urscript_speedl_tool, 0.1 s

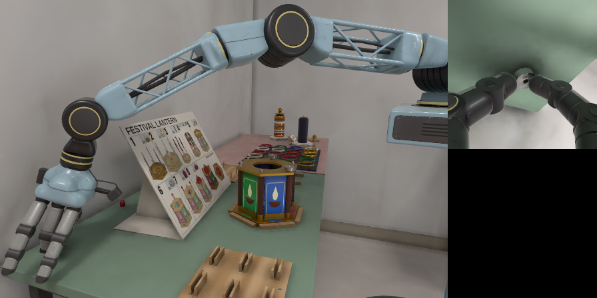R -357 328 562, -30 95 -8, 7 -6 -100, 12, tips 0 -18 174, 30 109 169, 0 17 177, -30 103 172. Camera 357, 0 21 98, 100 0 0

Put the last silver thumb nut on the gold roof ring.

speedl(in_tool([0.000, 0.000, 0.000, 0.00, 0.00, 0.00]), a=5)
rq_move(255)
set_thumb([0.000, 0.000, 0.000])
set_index([0.000, 0.000, 0.000])
set_middle([0.000, 0.014, 0.006])
set_ring([0.000, 0.000, 0.000])
